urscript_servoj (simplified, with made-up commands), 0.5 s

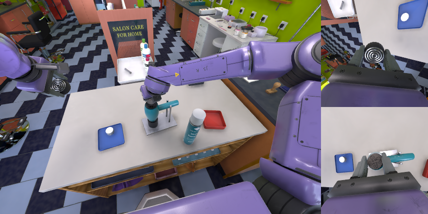R joints 133 28 58 113 72 66 54, 529 -53 248, 52 10 -85, 19 -98 0, 42. L joints 170 43 26 112 -48 -67 138, 536 275 361, 53 3 -85, -83 22 -51, 56. Torso joints 834. Base. Head -12 50. Camera 126 -15 650, 63 -13 -77, -21 -98 0
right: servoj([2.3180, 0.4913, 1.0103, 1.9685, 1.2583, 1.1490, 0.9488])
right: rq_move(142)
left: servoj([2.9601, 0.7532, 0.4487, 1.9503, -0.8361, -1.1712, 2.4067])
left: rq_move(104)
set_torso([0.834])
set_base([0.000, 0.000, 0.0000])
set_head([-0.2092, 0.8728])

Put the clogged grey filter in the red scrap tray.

right: servoj([2.4262, 0.7162, 0.8949, 2.0898, 1.2103, 1.2035, 0.9310])
right: rq_move(158)
left: servoj([2.9600, 0.7516, 0.4496, 1.9505, -0.8356, -1.1714, 2.4079])
left: rq_move(131)
set_base([0.000, 0.000, 0.0002])
set_head([-0.2083, 0.8717])
